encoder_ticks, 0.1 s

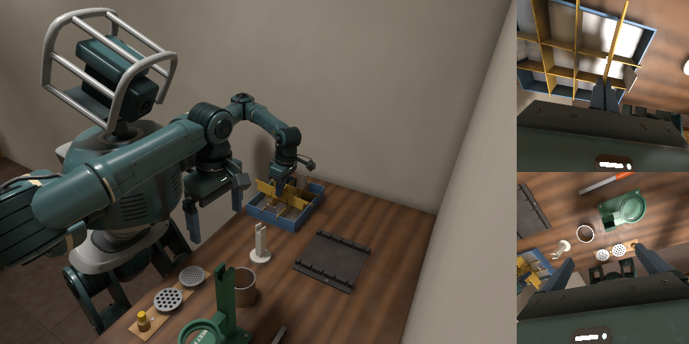R joints 123 19 -87 99 -57 98 -96, 352 -19 307, 0 0 -100, 0 -100 0, 110. L joints 89 109 -89 136 -86 95 32, 223 408 93, -11 -2 -99, 9 -100 1, 2. Torso joints 324. Base. Camera 739 -400 741, -51 69 -51, 80 60 1
3444,2263,1063,3174,1400,3165,950,110,3056,3286,1040,3592,1070,3129,2413,2,324,0,0,2048

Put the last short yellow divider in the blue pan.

3446,2262,1065,3171,1402,3167,949,110,3059,3288,1015,3593,1053,3114,2412,0,321,0,0,2048
